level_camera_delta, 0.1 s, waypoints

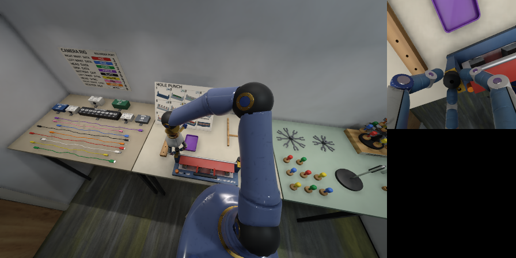R -93 669 382, 1 100 3, 44 2 -90, 29, tips 0 -22 146, 19 12 146, -19 12 146. Base. Camera 790, 0 79 62, 100 0 0

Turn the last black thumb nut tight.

R500500500500501500494t500504500i496497501m503497501 B500500500
